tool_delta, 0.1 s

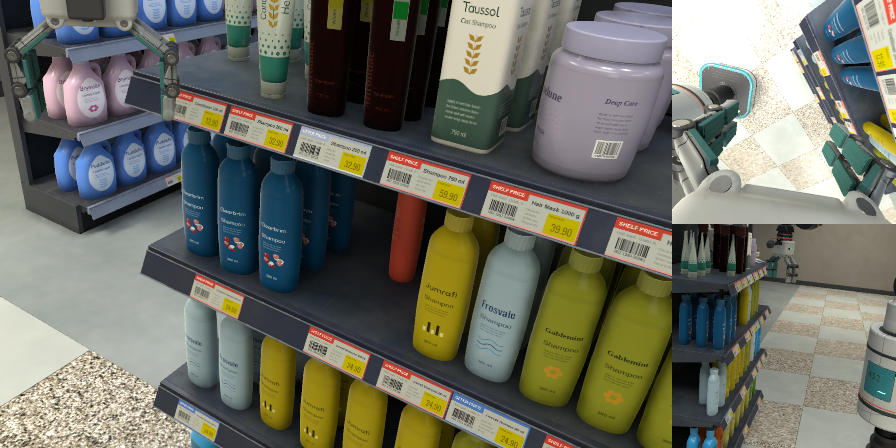R -232 224 624, 0 100 0, 97 0 23, 120. Camera 531, 4 48 88, 100 -7 0

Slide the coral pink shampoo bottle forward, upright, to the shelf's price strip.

R500500500
